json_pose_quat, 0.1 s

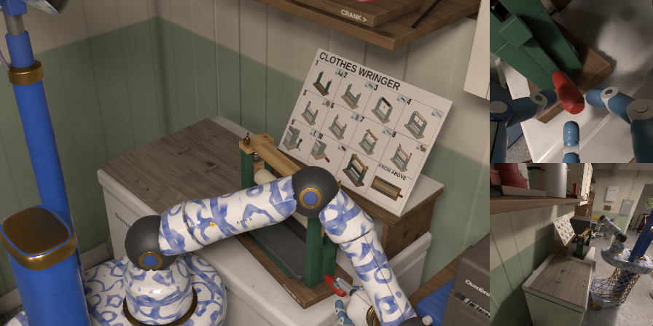R 408 -223 70, 33 84 -44, 30 -53 -79, 36, tips 0 -26 147, 23 13 147, -22 13 146. Base. Camera -436 -832 1121, 55 62 -56, 74 -67 -1
{"arm": {"position": [0.408, -0.223, 0.070], "rotation": [0.481, -0.846, -0.050, -0.224], "gripper": 0.036, "thumb": [0.000, -0.026, 0.147], "index": [0.023, 0.013, 0.147], "middle": [-0.022, 0.013, 0.146]}, "base": [0.000, 0.000, 0.000]}

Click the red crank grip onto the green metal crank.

{"arm": {"position": [0.402, -0.246, 0.077], "rotation": [0.481, -0.846, -0.050, -0.225], "thumb": [0.000, -0.025, 0.146]}}
